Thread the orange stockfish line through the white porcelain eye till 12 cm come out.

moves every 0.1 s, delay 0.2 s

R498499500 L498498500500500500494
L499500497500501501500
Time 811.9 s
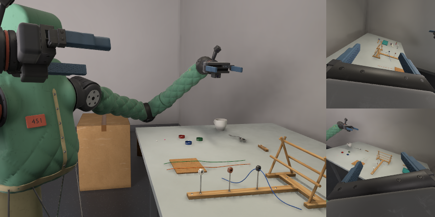C510 R472502385582507557555463425110e319558327 L569512553533507406406500467110e474579675

L500503492499501503489
L503507484498502505500
L504511475497504508494
L506515466496506512500
L507518460495507514494
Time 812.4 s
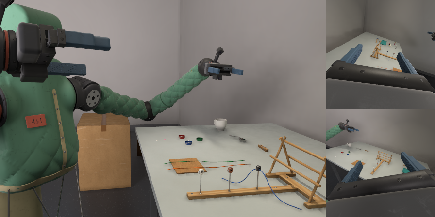C510 R471502385582507557555463425110e319558327 L570515546528507404405491471093e477574675

L507517464495507513500
L504511476496505509500e514472498
L502508483497503507500e510470500
R498498500 L501507485498502506500
L501506485498503505500
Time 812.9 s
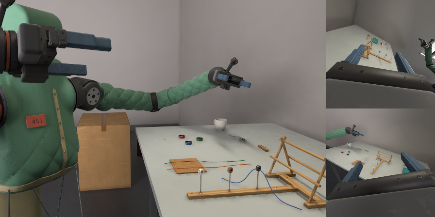C510 R472502385582507557555463425110e319558327 L574524530517504402406470482087e485560674

L502506485498503505495
L502506488499502505500
R498499500 L501505490499501504500e511498492
L499504492499501504500e511513490
L499505491499502504500e512522488
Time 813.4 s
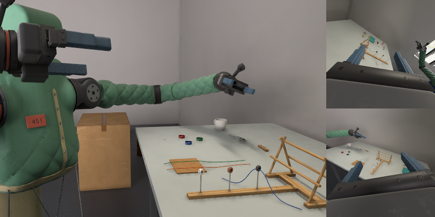C510 R472502384582507557555463425110e319558327 L576527522513503401409461487082e490551672

L500505490499502504500e513523487
L501504489499501504500e513522486
L500504489499501504496e512526485
L500507486500500506500
L501513481502498509491
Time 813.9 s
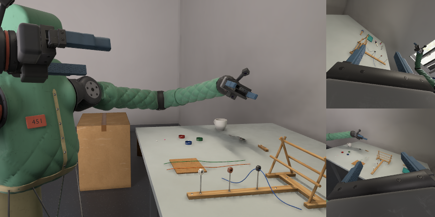C510 R472502384582507557555463425110e319558327 L577530517510502401412454490082e494559667

L501515482505495510500
L499514488508492509496
L496513493511490509500
L496512496512489509495
L496513497512488508500
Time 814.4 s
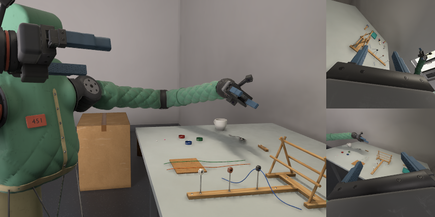C510 R472502384582507557555463425110e319558327 L577539508519515403423441476069e498554665

L496514497512488508496
L496513497512488509500
L497513497511488509495
L497513497511488509500
L495513497512488509496
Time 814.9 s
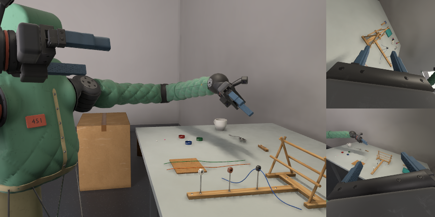C510 R472502384582507557555463425110e319558327 L576546506533537413439438450055e500548664

L495512497512488509500
L495512497511488509496
L495513497511488509500
L495513497512488509495
L494512498511489510500
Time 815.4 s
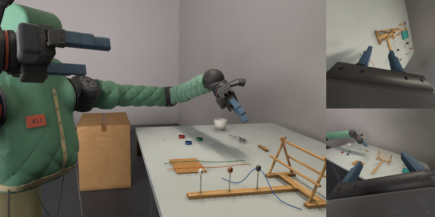C510 R471502384582507557555463425110e319558327 L574554505542560432463443427048e507552657

L493512498511489510496
L494512498512488510500
L494512498511488510495
L493512498511489510500
L492512498511489510500
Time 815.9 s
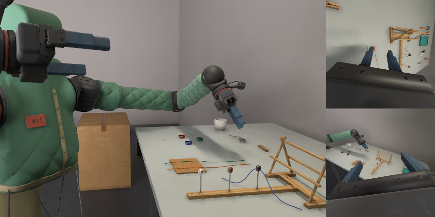C510 R471502384582507557555463425110e319558327 L571562503542581458493457410034e519558642

L493512497511489510500
L493513497511489510500
L493515493510491511500
L493519489509493512500
L494524485509496514500
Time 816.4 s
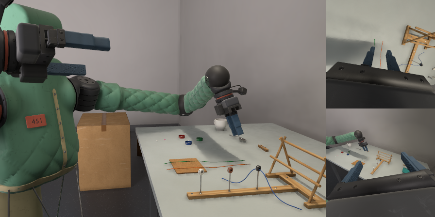C510 R471502384582507557555463425110e319558327 L568569502532593480516474405034e527560630

L494529482508498515500e515507466
L495528481507499514500e514498470
L496523483506499512500e512493476
L496516487504499510500e510492479
L498510493503499506500e506495488
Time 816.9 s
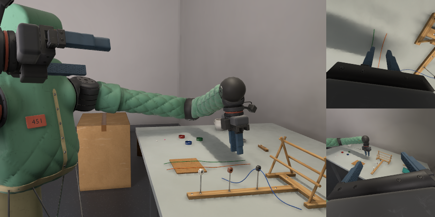C510 R471502384582507557555463425110e319558327 L565583492508600496525494403034e535563614

L499505497501500503500e504497491
hold
L499499501
hold
hold
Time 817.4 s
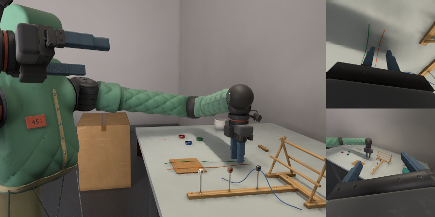C510 R471502384582507557555463425110e318558327 L565587489500600500526500404034e537559609

hold
hold
L500498502
hold
L500498502
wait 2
L499499501500500500495
L499501502
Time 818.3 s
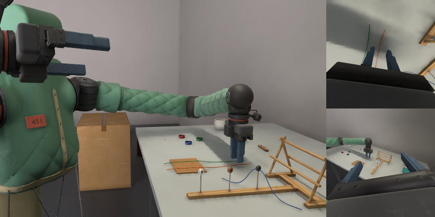C510 R471502384582507557555463425110e319558327 L565587489500600500526500404034e537559609

L499503502500500500492
L499504503
L498504503500500500496
L498504503
L498504502
L499504502
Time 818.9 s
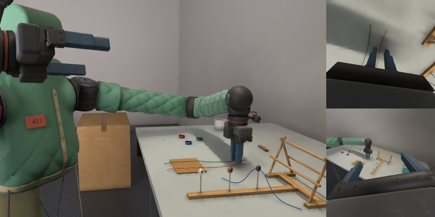C510 R471502384582507557555463425110e319558327 L564589490500600500526500404022e537560611

L499504502
L500503502
L500503501
L500503501
L500499501
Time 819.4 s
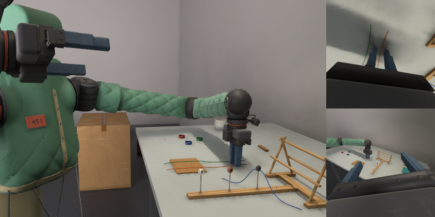C510 R471502384582507557555463425110e319558327 L564592491500600500526500404022e536561611

hold
L499499501
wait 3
L500499501500500500492
L500500500500500501500
L500501500500500501479
hold
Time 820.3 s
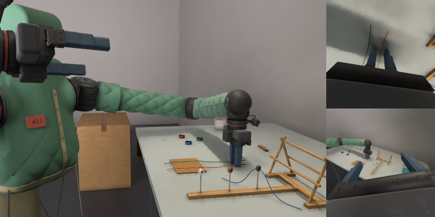C510 R471502384582507557555463425110e319558327 L564592491500600500526500404022e536561611

hold
hold
hold
hold
hold
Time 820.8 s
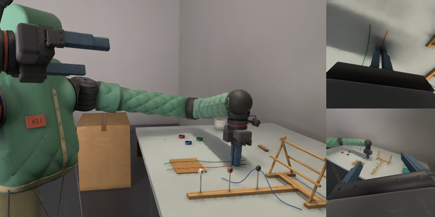C510 R471502384582507557555463425110e319558327 L564592490500600500526500404000e536561611

L499497502
L499492501500501500500
L500482500501503499500
L500476500502505498500e506484491
L500478500502505498500e506479492
L501483500502505498500e505482493
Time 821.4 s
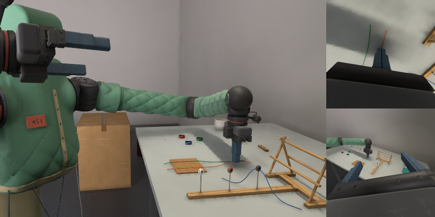C510 R471502384582507557555463425110e319558327 L564586490501600502522501403000e537558610

L500491500
hold
hold
hold
L498492500500502500500
L497484499501505499500e504485493
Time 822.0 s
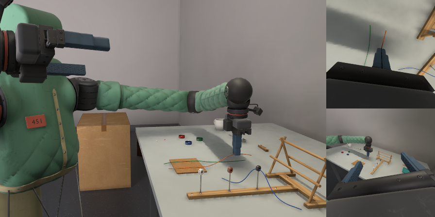C510 R471502384582507557555463425110e319558327 L564582490503600503518503402000e538553609

L494473497503508497500e506475489
L491463495504511496500e507475485
L486459490505513495500e508479480
L482458487505514495500e509479475
L476460483505515495500e508467473
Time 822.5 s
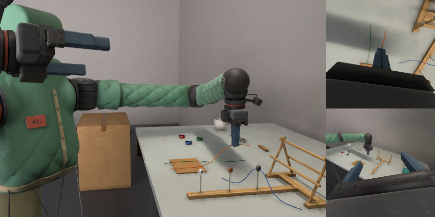C510 R471502384582507557555463425110e319558327 L561569488508599507505507400000e541542604

Re506505499 L472465480506516495500e505451475
L468471476506516494500e502440474
L464479474506516494500e499440470
L463485471505515495500e497440467
L462496471505515495500e495445464
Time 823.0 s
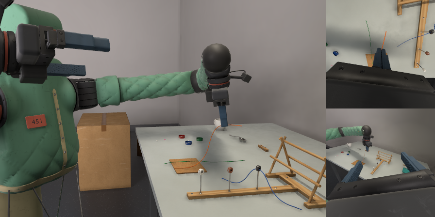C510 R471502384582507557555463425110e319558327 L547552476521597514477519404000e542515591

L463505471505516495500e496461459
L464511471505516495500e498475456
L467519471505515495500e497477454
L470525473505515495500e498486453
L473530476505515495500e502501455
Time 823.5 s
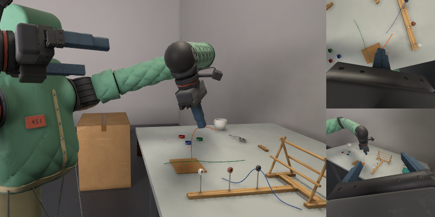C510 R471502384582507557555463425110e319558327 L527554460535592516454531417000e540493571

L477533478505514496500e503510456
L483532483503510497500e503512464
L486528487501506498500
L491520492500503499500
L495512496500501500500
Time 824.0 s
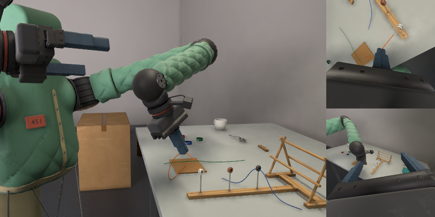C510 R471502384582507557555463425110e319558327 L516571448546588514439542433000e540495551

L497505499
hold
hold
hold
hold
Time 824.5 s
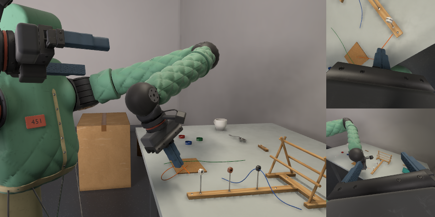C510 R471502384582507557555463425110e319558327 L513576445546588514438543434000e541497549

hold
hold
L501499501499498499500
L501499500497495499500
L502499499495492498500
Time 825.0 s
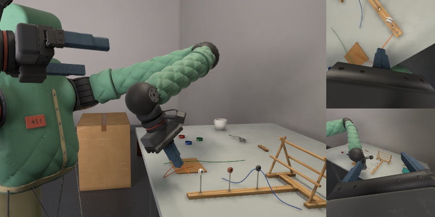C510 R471502384582507557555463425110e319558327 L514576445546588514439543434000e541497548

L503498499494489497500
L504498498493487497500
L504499498493487497500
L502499499495490497500
L501499500497493498500
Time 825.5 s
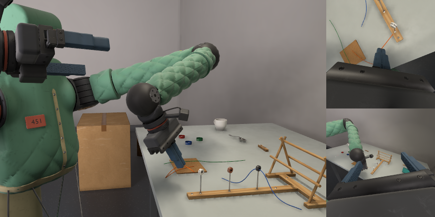C510 R471502384582507557555463425110e319558327 L515576444547587513452538421000e541498548

hold
L500498501499499500500
L500498501
hold
hold
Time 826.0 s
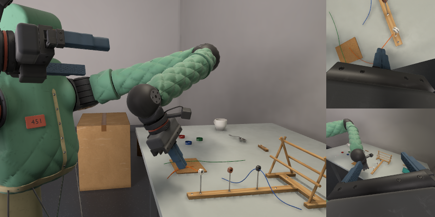C510 R471502384582507557555463425110e319558327 L516576444548587514462535414000e541499547

hold
L500499500
L501499499
L503499498
L504499497
L505499495
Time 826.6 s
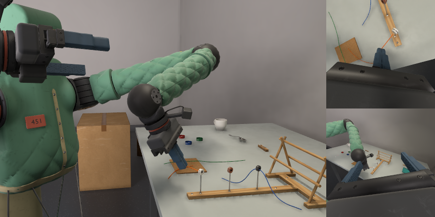C510 R471502384582507557555463425110e319558327 L517576443548587514462535414000e541499547

L505499494e499500492
L506499492
L508498491
L508498491
L508498491
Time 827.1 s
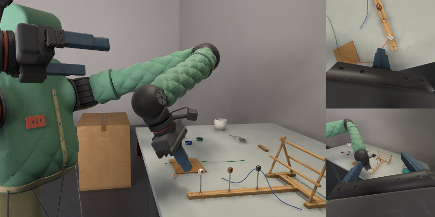C510 R471502384582507557555463425110e319558327 L520576438548587514462535414000e541499544

L506499494
L504499496
hold
hold
hold
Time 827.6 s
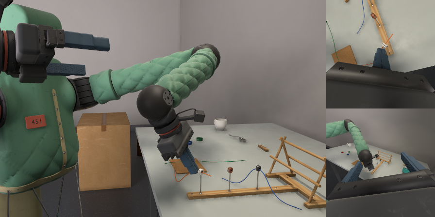C510 R471502384582507557555463425110e319558327 L523576435548587514462535414000e541500542

hold
L500498501500500500540
L499498501500500500540
L499499501500500500540
L500499502500500500528
hold
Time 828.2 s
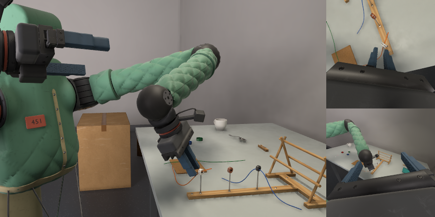C510 R471502384582507557555463425110e319558327 L523576435548587514462535414029e541500542

hold
L500498500500501500500
L501498499500504500500
L504499497500508501500
L507499494500512502500
L508498492500515503500
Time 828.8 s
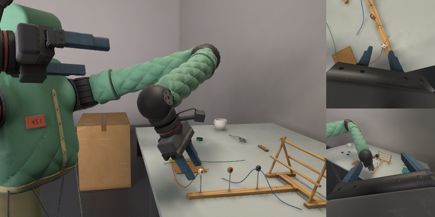C510 R471502384582507557555463425110e319558327 L524576434548587513459535416046e541500543

L508498492501516503500
L509499492501516502500
L509499492501516502500
L507498494500513502500e501503503
L505498496500510502500
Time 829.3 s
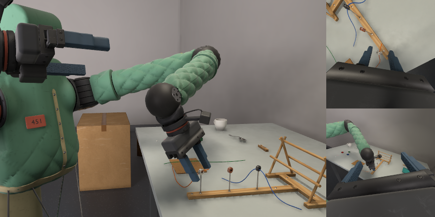C510 R471502384582507557555463425110e319558327 L528576429546589501435534432046e542502547

L502498498500506501500
hold
hold
hold
L500499502500500500460
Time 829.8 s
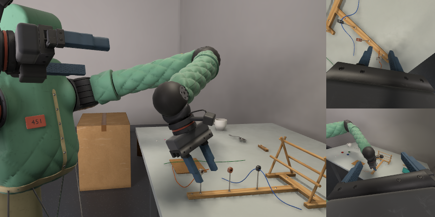C510 R471502384582507557555463425110e319558327 L530576427544590495427533441046e542502549

L500499502500500500460
L500498501500500500460
L499498501500500500470
hold
hold
hold
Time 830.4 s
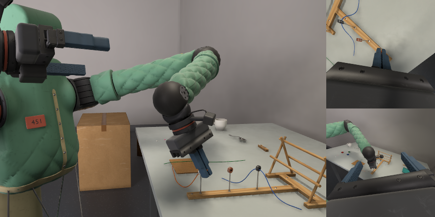C510 R471502384582507557555463425110e319558327 L530576427544590496426533441000e542502549

hold
L501499500
L503500497502499500500
L507502492505498501500
L511503487507497501500
L515505484508497501500
L515508483509497500500
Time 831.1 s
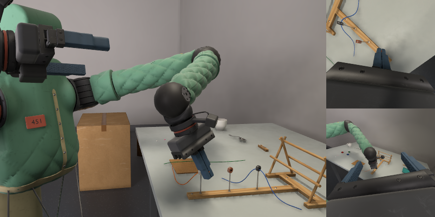C510 R471502384582507557555463425110e319558327 L532576425543590499427535441000e542502545

L515510483508498500500
L515513483506498500500
L515515485504498499500
L513515485504499499500
L510511488503499499500
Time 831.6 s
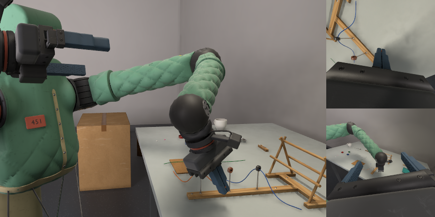C510 R471502384582507557555463425110e319558327 L540582416542590515430542443000e539505529

L507508492502499500500
L504504496
hold
hold
hold
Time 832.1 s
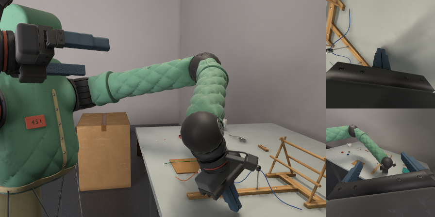C510 R471502384582507557555463425110e319558327 L545588409542589521431546444000e538509520

hold
L500499501500500500518
hold
hold
hold
L499497501
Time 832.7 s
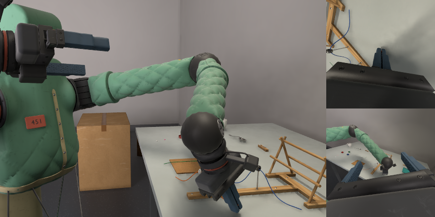C510 R471502384582507557555463425110e319558327 L545589409542589521431546444010e538509520

L498494500
L496489499500500499509
L493480498e495491492
L490470497500500500509
L489461497
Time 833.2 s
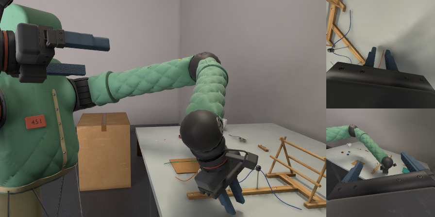C510 R471502384582507557555463425110e319558327 L544586409542588521431546444027e537506520

L490455497500500500504
L491454497
L492457497
L494468498
L497478499
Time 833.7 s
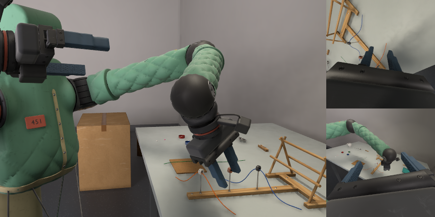C510 R471502384582507557555463425110e319558327 L540566407542588521431546444040e534497520

L499490501
L499495501
hold
hold
hold
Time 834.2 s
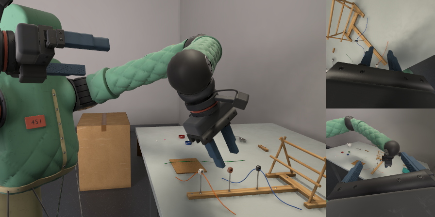C510 R471502384582507557555463425110e319558327 L538557406542588521431546444040e532492519

hold
hold
hold
hold
hold
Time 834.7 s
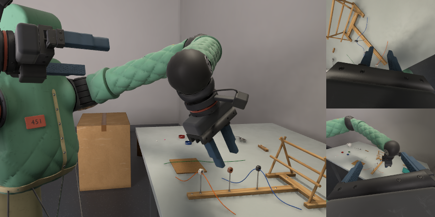C510 R471502384582507557555463425110e319558327 L538557406542588521431546444040e532492519

hold
hold
hold
hold
hold
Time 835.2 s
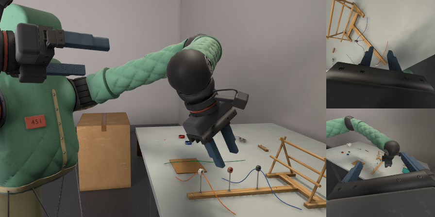C510 R471502384582507557555463425110e319558327 L538557406542588521431546444040e532492519

done
